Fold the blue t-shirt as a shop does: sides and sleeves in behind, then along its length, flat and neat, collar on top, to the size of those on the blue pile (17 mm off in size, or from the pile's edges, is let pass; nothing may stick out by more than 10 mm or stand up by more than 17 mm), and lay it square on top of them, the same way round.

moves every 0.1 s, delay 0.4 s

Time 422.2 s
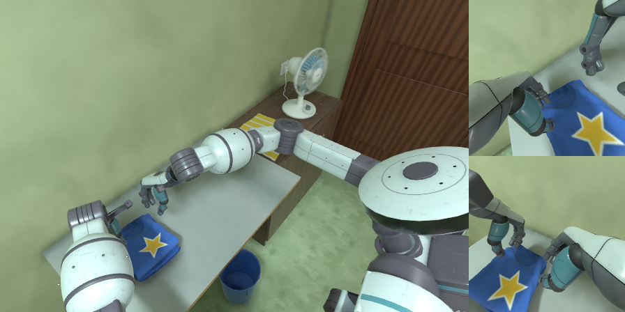C543 R429703400486597480420501560038t521529653i530587655m506587654e549674462 L399715377521598494567481428038t521471653i530413654m506412654e461658262

L500509502500500500500e500500501
L500508502
L500506501
L500505501
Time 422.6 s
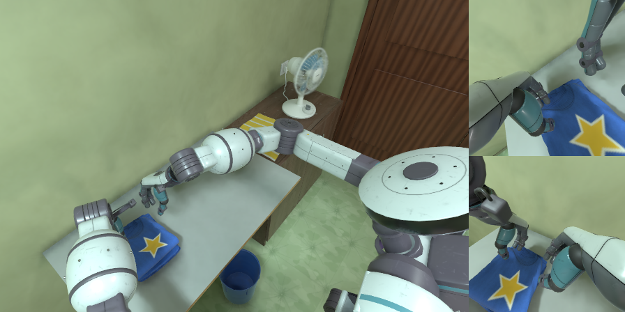C543 R429703400486597480420501560038t521529653i530587655m506587654e549674462 L399719379520598492567480428038t521471653i530413654m506412654e460659265

hold
L500501500
hold
L500500500
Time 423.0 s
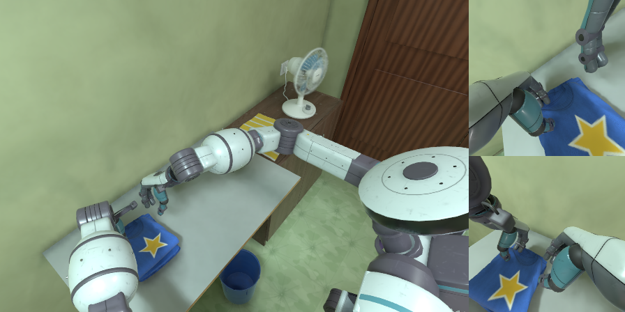C543 R429703400486597480420501560038t521529653i530587655m506587654e549674462 L399722380520598492567480428038t521471653i530413654m506412654e460660265

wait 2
L500501500
hold
L500502500
hold
L500502500
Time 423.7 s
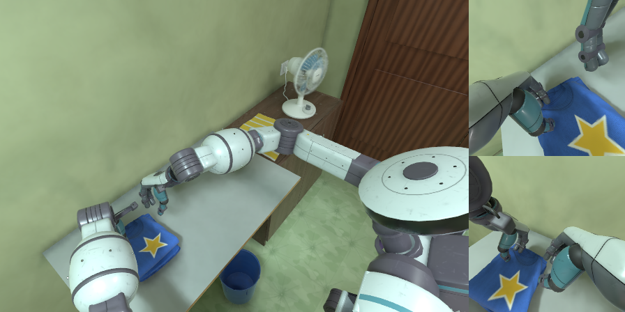C543 R429703400486597480420501560038t521529653i530587655m506587654e549674462 L399723380520598492567480428038t521471653i530413654m506412654e460660265

hold
L500502500
L500502500
L500502500
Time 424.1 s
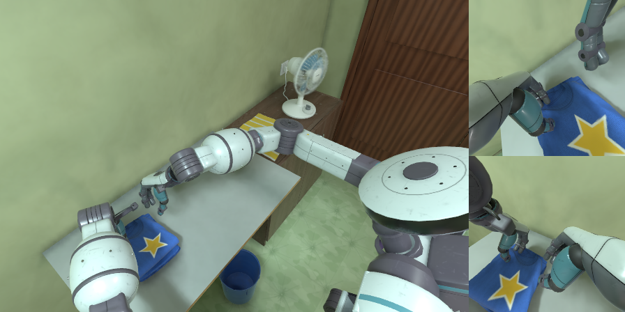C543 R429703400486597480420501560038t521529653i530587655m506587654e549674462 L399724380520598492567480428038t521471653i530413654m506412654e460661265

L500502500
hold
L500502500
L500502500
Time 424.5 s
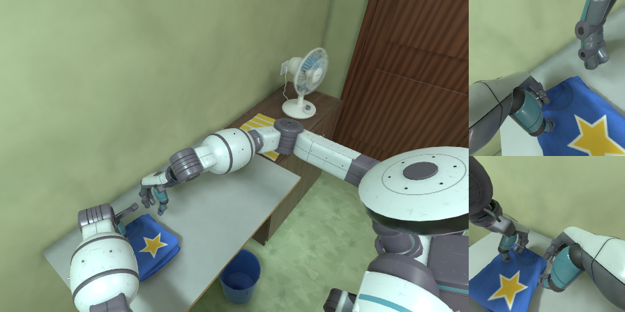C543 R429703400486597480420501560038t521529653i530587655m506587654e549674462 L399724380520598492567480428038t521471653i530413654m506413654e460661265

L500502500
L500500500
Lm501500501
hold
